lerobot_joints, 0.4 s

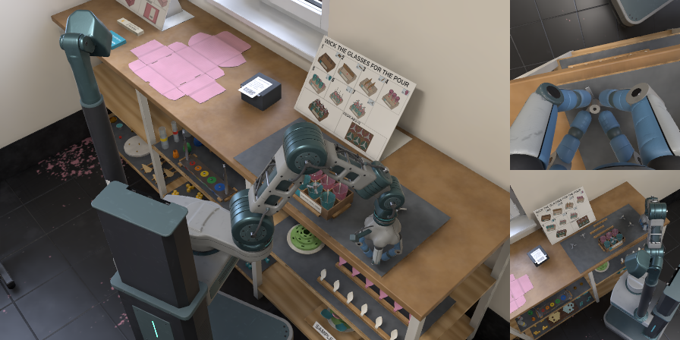R joints 91 -33 23 113 0 44 -69, 249 -469 35, 0 0 -100, 98 19 0, 21, tips 0 -20 157, 21 0 158, 0 20 157, -20 0 157. Torso joints 540. Base. Camera -783 -666 1385, 62 35 -70, 46 -89 -4
{"j1.pos": 90.9, "j2.pos": -33.2, "j3.pos": 22.9, "j4.pos": 113.4, "j5.pos": -0.1, "j6.pos": 43.8, "j7.pos": -68.8, "grip.pos": 13, "thumb_x.pos": 0.0, "thumb_y.pos": -20.1, "thumb_z.pos": 156.9, "index_x.pos": 20.6, "index_y.pos": 0.0, "index_z.pos": 157.5, "middle_x.pos": 0.0, "middle_y.pos": 20.3, "middle_z.pos": 157.3, "ring_x.pos": -20.5, "ring_y.pos": 0.0, "ring_z.pos": 157.4, "t1.pos": 540.1, "forward.pos": 0.0, "left.pos": 0.0, "turn_left.pos": 0.0}

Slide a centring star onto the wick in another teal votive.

{"j1.pos": 90.9, "j2.pos": -33.3, "j3.pos": 23.0, "j4.pos": 113.6, "j5.pos": -0.1, "j6.pos": 43.4, "j7.pos": -68.8, "grip.pos": 8, "thumb_x.pos": 0.0, "thumb_y.pos": -16.1, "thumb_z.pos": 156.9, "index_x.pos": 15.6, "index_y.pos": 0.0, "index_z.pos": 157.5, "middle_x.pos": 0.0, "middle_y.pos": 15.3, "middle_z.pos": 157.3, "ring_x.pos": -15.5, "ring_y.pos": 0.0, "ring_z.pos": 157.4, "t1.pos": 540.1, "forward.pos": 0.0, "left.pos": 0.0, "turn_left.pos": 0.0}
